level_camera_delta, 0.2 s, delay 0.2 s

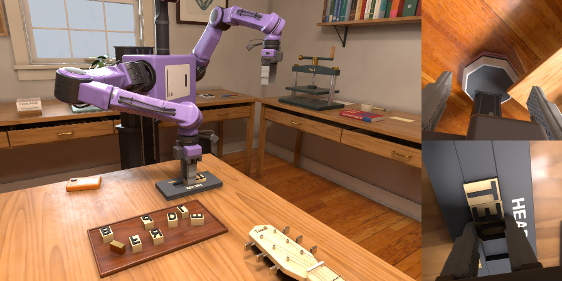R -65 409 840, 0 100 0, 51 0 -86, 33. L 238 123 1166, 0 100 0, -45 0 -89, 94. Base. Camera 444, 1 31 95, 100 -2 0

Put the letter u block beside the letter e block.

R500500500500500500515 L501500500 B500500500
